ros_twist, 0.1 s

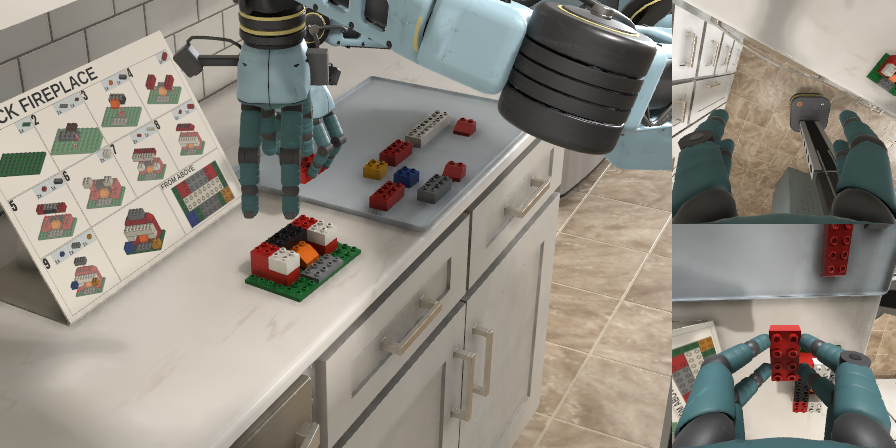R 492 -261 1021, -1 0 -100, -89 45 1, 26, tips 19 -20 130, 19 22 131, -19 22 131, -19 -20 131. L 452 290 1274, 0 0 -100, 0 -100 0, 112, tips 19 66 131, 19 -66 131, -19 -66 131, -19 66 131. Base. Camera 315 1206 1726, 8 -87 -48, -100 -8 -1

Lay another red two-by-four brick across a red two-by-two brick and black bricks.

right_twist: {linear: {x: 0.062, y: 0.237, z: -0.011}, angular: {x: 0.00, y: 0.00, z: 0.00}}
right_gripper: {position: 0.012}
right_thumb: {thumb_x: 0.000, thumb_y: 0.000, thumb_z: 0.000}
right_index: {index_x: 0.000, index_y: 0.000, index_z: 0.000}
right_middle: {middle_x: 0.000, middle_y: 0.000, middle_z: 0.000}
right_ring: {ring_x: 0.000, ring_y: 0.000, ring_z: 0.000}
left_twist: {linear: {x: 0.001, y: 0.004, z: -0.001}, angular: {x: 0.00, y: 0.00, z: 0.00}}
left_gripper: {position: 0.112}
left_thumb: {thumb_x: 0.000, thumb_y: 0.000, thumb_z: 0.000}
left_index: {index_x: 0.000, index_y: 0.000, index_z: 0.000}
left_middle: {middle_x: 0.000, middle_y: 0.000, middle_z: 0.000}
left_ring: {ring_x: 0.000, ring_y: 0.000, ring_z: 0.000}
cmd_vel: {linear: {x: 0.000, y: 0.000}, angular: {z: 0.00}}
